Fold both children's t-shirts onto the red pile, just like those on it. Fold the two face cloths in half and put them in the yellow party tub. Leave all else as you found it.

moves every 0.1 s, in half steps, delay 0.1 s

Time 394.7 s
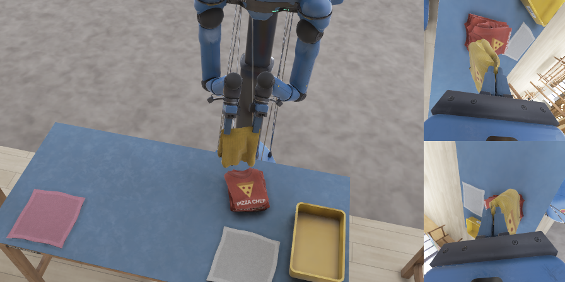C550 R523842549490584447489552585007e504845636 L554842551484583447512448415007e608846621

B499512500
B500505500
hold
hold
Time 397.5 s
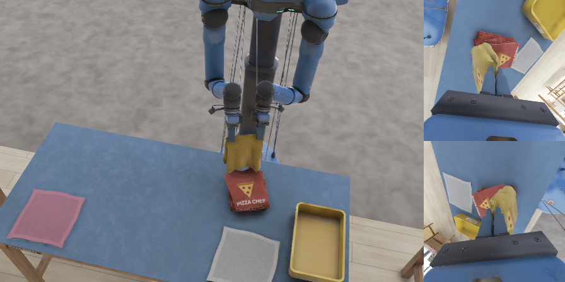C550 R527854547501591459490541591007e509846636 L559854551495591458510459409007e612846619

R503514469509500500500 L502514467509500500500
R503514469509500500500 L503514469509500500500
R503516469507500501500 L504514470507500501500
R504514470507498501500 L504514470506500499500
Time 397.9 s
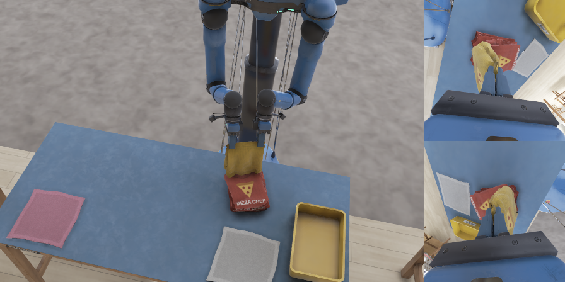C550 R528858540502594465491535593007e511845628 L559858543494593465510465407007e609846615

R503512473506498499500 L503514473506498499500
R503512476506500499500 L503512476506500499500
R501508481504500500500 L503508480504500500500
R501504486503500501500 L503504485504500500500
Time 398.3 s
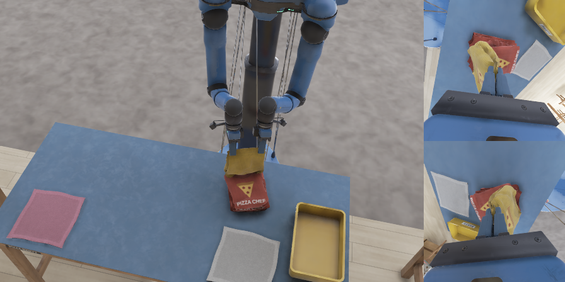C550 R529861534502595470490530595007e512843621 L560861537495595469510470405007e606845611

R501502493
L500500500
hold
hold
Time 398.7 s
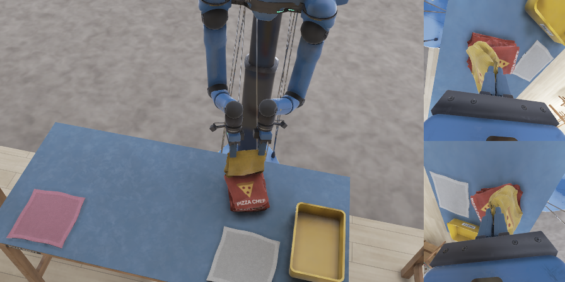C550 R529862533502596471490529595007e512843619 L560861536495595471510471405007e605845609

hold
hold
hold
hold
R501500502502500499500
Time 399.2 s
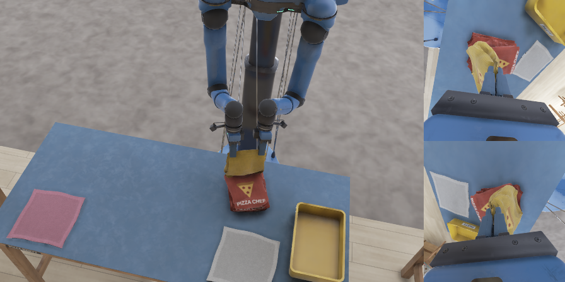C550 R529861533502596470490530595007e512843619 L560861536495595471510471405007e605845609

hold
hold
hold
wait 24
R501504493503498501500 L503504494503500501500
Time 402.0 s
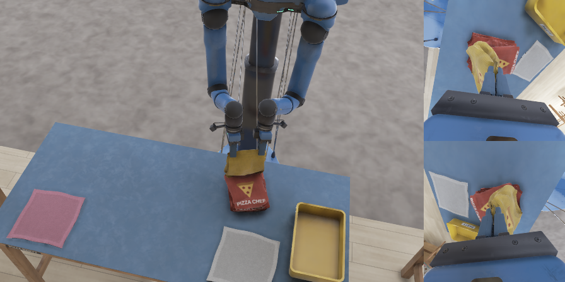C550 R529862533502596471491529595007e512843619 L560861536495595471510471405007e605845609

R503510485504498500500 L504510486504498500500
R505514479507500501500 L504514477506498499500
R504518475509500500500 L503518473507500501500
R505518472509500500500 L505520472507500501500
